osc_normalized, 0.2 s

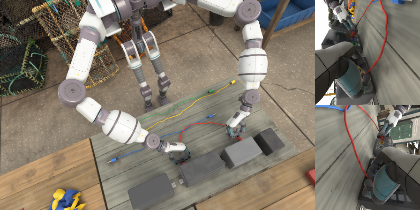R 851 -186 40, 67 -4 -74, 10 99 4, 0, tips 24 45 134, 28 68 137, 8 54 93. L 886 168 39, 66 -11 -74, 11 99 -4, 0, tips 25 -45 134, 27 -68 136, 9 -54 93. Base. Camera 1046 -313 1149, -47 14 -87, 47 87 -12

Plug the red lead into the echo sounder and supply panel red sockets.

[0.023, -0.005, 0.007, 0.000, 0.000, 0.000, 0.99, 0.000, 0.000, 0.000, 0.000, 0.000, 0.000, 0.000, 0.000, 0.000, 0.024, 0.005, 0.015, 0.000, 0.000, 0.000, 0.99, -0.002, 0.007, -0.001, 0.003, 0.008, 0.000, 0.000, 0.000, 0.000, -0.002, 0.000, 0.000]
